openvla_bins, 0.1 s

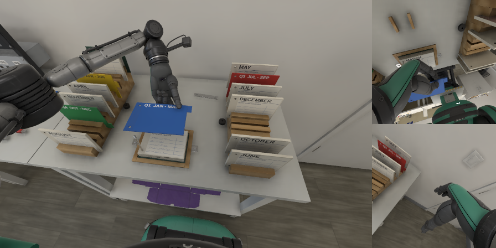R 451 -45 278, 1 59 81, 13 -80 58, 96, tips 15 -12 123, 21 106 124, 4 106 125, -13 107 122, -28 104 102. L -22 -49 424, 35 77 -53, 5 -58 -81, 0, tips 15 -41 124, 24 -53 125, 6 -53 125, -10 -43 56, -22 -42 51. Base. Head 8 45. Camera 464, -2 -60 -80

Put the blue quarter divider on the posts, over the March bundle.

128 128 128 128 128 128 255 128 128 128 128 128 128 128 128 128 128 128 128 128 128 128 128 131 131 133 132 127 0 128 128 128 128 128 128 128 128 128 128 128 128 128 128 128 128 128 128 128 128
